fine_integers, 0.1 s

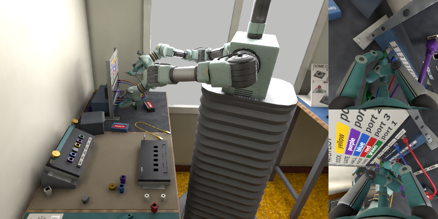R 670 -131 227, 63 59 -51, -38 -33 -86, 15, tips 0 28 100, 8 4 147, -9 5 147. L 672 -5 67, 69 33 -64, 63 16 76, 16, tips 0 -28 100, 10 -4 147, -9 -3 146. Base. Camera 41 1024 697, 29 -83 -48, -93 -35 5
66973,-13079,22707,-19509,8747,-4798,1522,0,2769,10002,816,426,14655,-881,460,14667,67225,-460,6685,14842,20472,10357,1556,0,-2774,10036,1007,-370,14706,-850,-250,14641,0,0,0

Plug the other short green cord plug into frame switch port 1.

67005,-13060,22696,-19518,8745,-4796,1781,0,2773,9938,-1141,326,13620,1099,281,13626,67560,-304,6669,14841,20481,10399,49,0,-2760,10055,109,-184,14310,32,-175,14239,7,-8,-2
